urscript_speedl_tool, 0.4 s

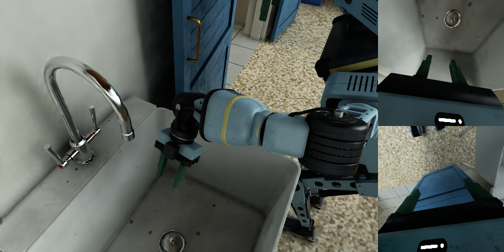R 253 391 843, 0 100 0, -48 0 -88, 110. L -50 640 390, -29 87 -41, 82 0 -58, 44. Camera 1503, 1 74 67, 100 -1 0

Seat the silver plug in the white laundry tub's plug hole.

halt
